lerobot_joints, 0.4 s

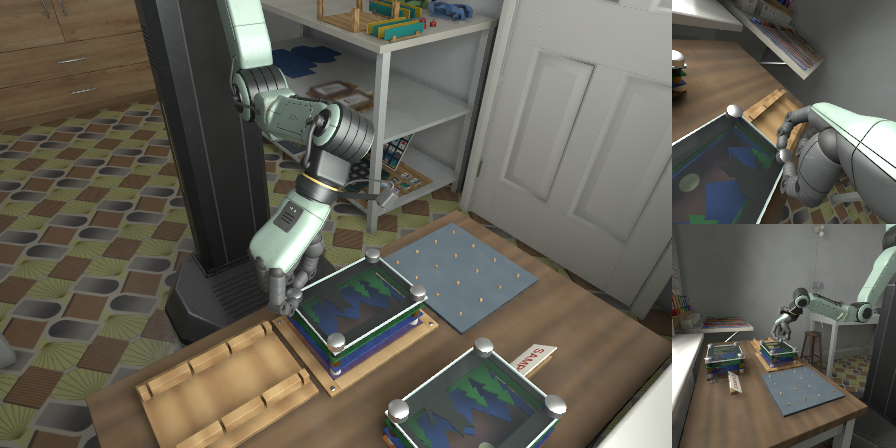R joints 6 20 87 -35 -94 67, 628 -169 790, 0 0 -100, 18 -98 0, 3, tips 10 40 129, 35 70 131, 8 54 83, -13 51 74. Torso joints 615. Base. Camera 1057 -388 1304, -65 45 -61, 57 82 1
{"j1.pos": 5.9, "j2.pos": 19.8, "j3.pos": 86.7, "j4.pos": -35.3, "j5.pos": -94.1, "j6.pos": 67.4, "grip.pos": 3, "thumb_x.pos": 10.3, "thumb_y.pos": 40.2, "thumb_z.pos": 129.2, "index_x.pos": 35.1, "index_y.pos": 70.4, "index_z.pos": 131.0, "middle_x.pos": 8.3, "middle_y.pos": 54.2, "middle_z.pos": 83.4, "ring_x.pos": -13.4, "ring_y.pos": 51.1, "ring_z.pos": 74.3, "t1.pos": 614.5, "forward.pos": 0.0, "left.pos": 0.0, "turn_left.pos": 0.0}

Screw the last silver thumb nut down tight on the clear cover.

{"j1.pos": 5.9, "j2.pos": 19.8, "j3.pos": 86.6, "j4.pos": -35.3, "j5.pos": -94.1, "j6.pos": 67.4, "grip.pos": 8, "thumb_x.pos": 9.5, "thumb_y.pos": 35.8, "thumb_z.pos": 128.8, "index_x.pos": 36.6, "index_y.pos": 75.3, "index_z.pos": 130.8, "middle_x.pos": 8.3, "middle_y.pos": 54.2, "middle_z.pos": 82.6, "ring_x.pos": -13.4, "ring_y.pos": 51.0, "ring_z.pos": 74.0, "t1.pos": 614.5, "forward.pos": 0.0, "left.pos": 0.0, "turn_left.pos": 0.0}
